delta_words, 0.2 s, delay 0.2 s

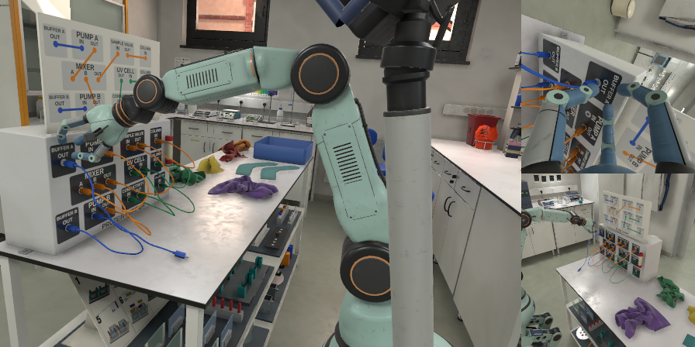R -426 174 791, -83 53 18, -45 -82 35, 32, tips 0 -24 147, 21 12 147, -21 12 147. Base. Camera 455, 2 25 97, 100 -8 0

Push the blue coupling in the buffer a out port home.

R left 2 down 18 near 1 tipnear 13 cw 13 tipleft 19 open 1t500500500i500500500m500500500 B500500500
